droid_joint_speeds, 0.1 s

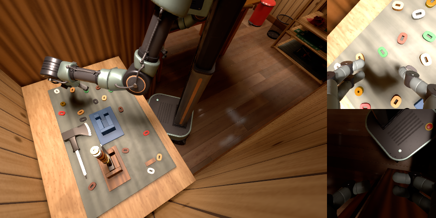R joints -24 -6 82 -9 -71 -50, 163 -205 682, -24 -4 -97, 60 78 -18, 33, tips 0 -25 129, 12 24 130, -12 24 130. L joints 9 21 81 41 -83 -9, 499 303 874, 16 -34 -93, -98 5 -18, 58, tips 0 38 146, 12 -37 146, -12 -37 146. Torso joints 858. Base. Camera 22 696 1547, 3 -49 -87, -97 -21 9

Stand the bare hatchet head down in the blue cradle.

[0.00, 0.00, 0.00, 0.00, 0.00, 0.00, 0.74, 0.000, 0.000, 0.000, 0.000, 0.000, 0.000, 0.000, 0.000, 0.000, -0.01, 0.36, -0.19, 0.27, -0.01, -0.76, 0.54, 0.000, 0.000, 0.000, 0.000, 0.000, 0.000, 0.000, 0.000, 0.000, 0.000, 0.000, 0.000, 0.00]
